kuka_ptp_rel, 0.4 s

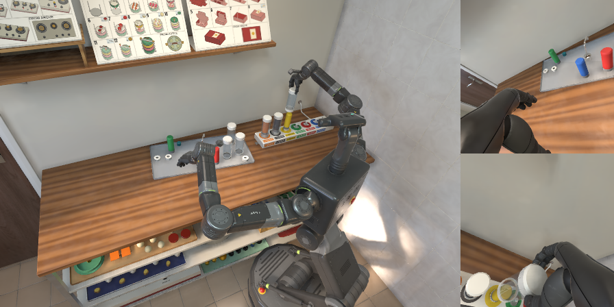R joints 116 57 -93 62 71 -82 36, 577 -523 1183, 0 0 -100, 84 -55 0, 50, tips 13 13 124, 24 77 125, 7 78 125, -10 43 56, -22 42 51. L joints 118 66 -101 103 81 -71 38, 511 339 1109, 0 0 -100, -100 0 0, 96, tips 15 12 123, 21 -106 124, 4 -106 125, -13 -107 122, -28 -104 102. Torso joints 305. Base. Camera -240 890 2064, 51 -54 -68, -70 -71 4

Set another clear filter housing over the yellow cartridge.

R: PTP_REL {A1 -1.22, A2 1.60, A3 0.10, A4 1.97, A5 -0.34, A6 0.95, A7 0.75}
R: GRIP(35.0)
R: SET_thumb({thumb_x 1.7, thumb_y 0.2, thumb_z -0.1})
L: PTP_REL {A1 -0.03, A2 -0.03, A3 -0.01, A4 -0.07, A5 0.01, A6 0.04, A7 -0.04}
